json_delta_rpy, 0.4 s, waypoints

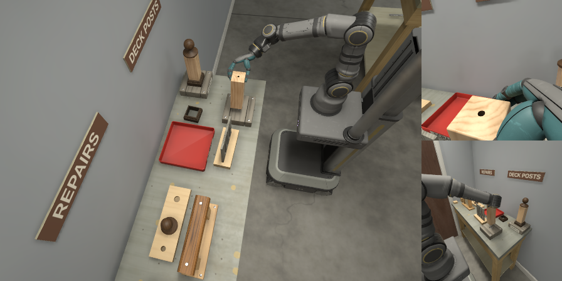R 484 89 1049, 0 77 -64, 100 0 0, 50, tips 11 8 105, 17 70 105, 3 71 106. Base. Camera 389 792 1879, 16 -42 -89, -97 -21 -8

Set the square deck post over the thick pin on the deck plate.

{"arm": {"position": {"x": -7.2, "y": -1.7, "z": -2.7}, "rotation": {"roll": -0.1, "pitch": 0.2, "yaw": 0.2}, "grip": 0.43, "thumb": {"thumb_x": 5.4, "thumb_y": 38.0, "thumb_z": -10.5}, "index": {"index_x": -0.4, "index_y": -23.1, "index_z": -4.0}, "middle": {"middle_x": 0.4, "middle_y": -15.6, "middle_z": -3.6}}}
